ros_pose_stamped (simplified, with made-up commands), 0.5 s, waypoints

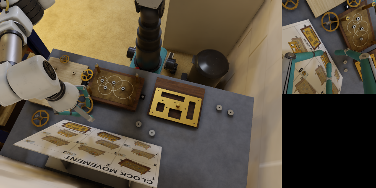R 631 -40 160, -8 12 -99, -57 81 15, 36, tips 0 -25 199, 21 12 200, -21 12 200. Base. Camera 784 214 872, -36 -12 -93, -32 95 0
pose: {position: {x: 0.6310, y: -0.0397, z: 0.1603}, orientation: {x: 0.303, y: -0.950, z: -0.070, w: 0.021}}
gripper: {position: 0.0362}
thumb: {thumb_x: 0.0000, thumb_y: -0.0251, thumb_z: 0.1994}
index: {index_x: 0.0211, index_y: 0.0120, index_z: 0.1996}
middle: {middle_x: -0.0209, middle_y: 0.0120, middle_z: 0.1996}
base: {forward: 0.0000, left: 0.0000, turn_left: 0.000}

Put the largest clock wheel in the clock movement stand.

pose: {position: {x: 0.6076, y: -0.1067, z: 0.0725}, orientation: {x: 0.237, y: -0.953, z: -0.047, w: 0.181}}
gripper: {position: 0.0365}
index: {index_x: 0.0214, index_y: 0.0121, index_z: 0.1997}
middle: {middle_x: -0.0211, middle_y: 0.0122, middle_z: 0.1997}
